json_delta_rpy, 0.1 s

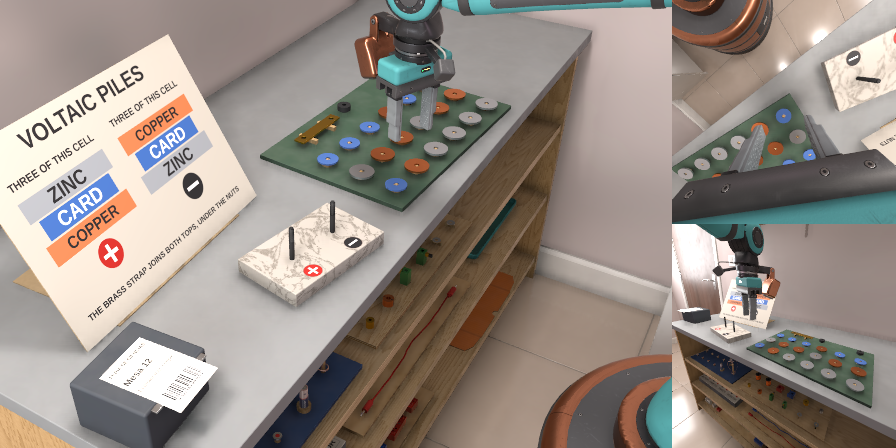R 567 206 151, -1 1 -100, 9 100 1, 55. Camera -182 1039 775, 60 -54 -59, -67 -75 1

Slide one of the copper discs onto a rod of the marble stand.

{"arm": {"position": {"x": 10.8, "y": -16.6, "z": -18.7}, "rotation": {"roll": 0.0, "pitch": 0.0, "yaw": -0.6}}}
